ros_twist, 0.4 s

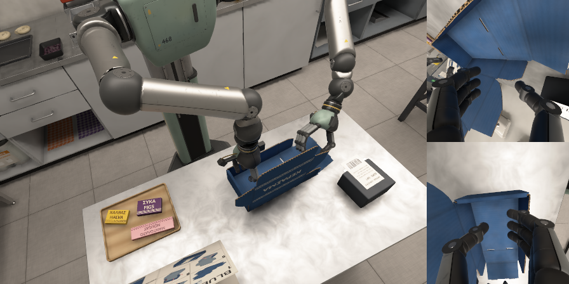R 548 -29 115, 0 -1 -100, -99 11 0, 32, tips 0 -26 145, 23 24 146, 0 24 146, -23 25 146. L 603 208 104, 32 -71 -63, 62 66 -43, 62, tips 0 40 145, 23 -38 147, 0 -39 147, -23 -39 147. Base. Camera 896 -281 867, -56 24 -80, 52 85 -11

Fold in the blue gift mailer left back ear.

right_twist: {linear: {x: 0.032, y: -0.007, z: -0.106}, angular: {x: 0.00, y: 0.00, z: 0.09}}
right_gripper: {position: 0.033}
right_thumb: {thumb_x: 0.000, thumb_y: 0.000, thumb_z: 0.000}
right_index: {index_x: 0.000, index_y: 0.000, index_z: 0.000}
right_middle: {middle_x: 0.000, middle_y: 0.000, middle_z: 0.000}
right_ring: {ring_x: 0.000, ring_y: 0.000, ring_z: 0.000}
left_twist: {linear: {x: 0.014, y: -0.003, z: -0.013}, angular: {x: 0.00, y: 0.00, z: 0.00}}
left_gripper: {position: 0.065}
left_thumb: {thumb_x: 0.000, thumb_y: 0.004, thumb_z: 0.000}
left_index: {index_x: 0.000, index_y: -0.005, index_z: 0.000}
left_middle: {middle_x: 0.000, middle_y: -0.003, middle_z: 0.000}
left_ring: {ring_x: 0.000, ring_y: -0.003, ring_z: 0.000}
cmd_vel: {linear: {x: 0.000, y: 0.000}, angular: {z: 0.000}}
